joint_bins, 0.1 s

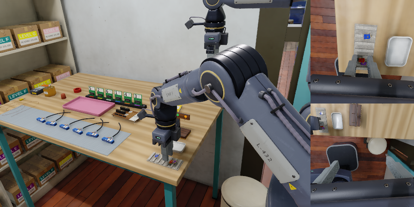R joints 13 1 8 86 -20 91 -5, 379 -347 293, 0 0 -100, 0 -100 0, 110. L joints -42 64 -7 66 -12 62 36, 491 -132 36, 1 0 -100, -15 -99 0, 22. Torso joints 465. Camera 266 470 549, 35 -83 -44, -93 -36 -7

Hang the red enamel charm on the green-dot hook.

128 128 128 128 128 128 128 255 128 129 128 128 128 127 129 52 128
